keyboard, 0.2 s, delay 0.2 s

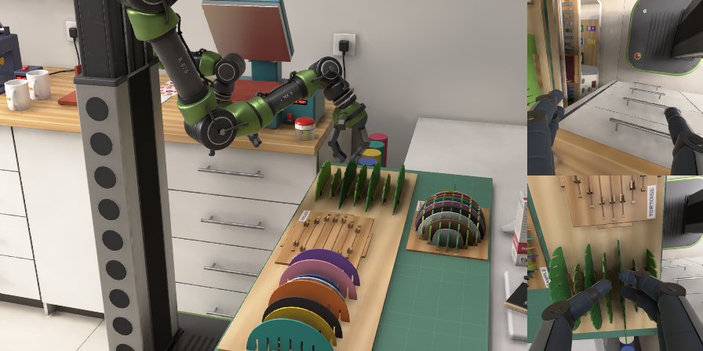R 214 712 1747, -1 100 -1, -96 0 29, 11, tips 0 -14 144, 12 14 145, -12 14 145. L -101 748 1927, 29 95 -9, -91 31 28, 126, tips 0 75 145, 12 -74 147, -12 -74 147. Base. Camera 859, -1 40 92, 100 2 0

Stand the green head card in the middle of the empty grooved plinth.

R> d2 f5 w16 thumb 0 -7 3 index 0 5 2 middle 0 5 2
